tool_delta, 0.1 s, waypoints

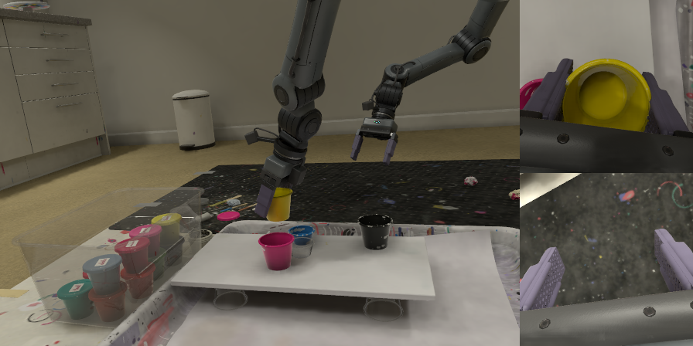R 305 293 1261, -41 82 -39, -77 -9 64, 94. L -4 294 903, -36 90 23, 55 0 84, 66. Base. Camera 480, -2 24 97, 99 10 0

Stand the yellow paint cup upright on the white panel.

R499501500 L571451538499500503497 B500500500
